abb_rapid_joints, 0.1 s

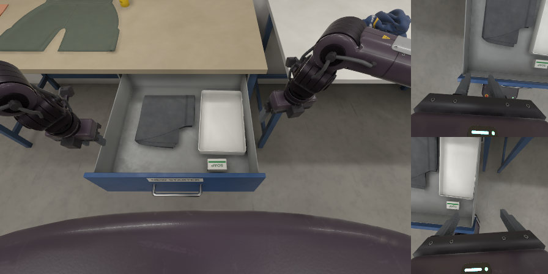R joints 91 55 -98 109 -75 -8 132, 487 -229 323, 17 4 -98, 18 -98 0, 96. L joints -36 117 11 124 -49 -3 136, 404 339 303, 18 0 -98, 0 -100 0, 40. Torso joints 818. Base. Head 0 60. Camera 121 0 832, 49 0 -87, 0 -100 0
T_ROB_R: MoveAbsJ [91.3,55.3,-98.3,108.5,-75.1,-8.4,132.1], vmax, fine, tool0;
T_ROB_R: g_MoveTo 95.7;
T_ROB_L: MoveAbsJ [-35.5,117.1,11.5,123.7,-48.8,-3.3,136.4], vmax, fine, tool0;
T_ROB_L: g_MoveTo 39.8;
Set_torso [818.2];
Set_base [0.0,0.0,0.0];
Set_head [-0.1,60.3];

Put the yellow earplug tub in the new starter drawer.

T_ROB_R: MoveAbsJ [91.3,55.0,-98.4,108.3,-75.1,-8.4,132.2], vmax, fine, tool0;
T_ROB_L: MoveAbsJ [-35.7,117.1,11.4,123.3,-48.7,-3.2,136.1], vmax, fine, tool0;
Set_base [4.1,8.6,0.0];
Set_head [-0.1,60.2];
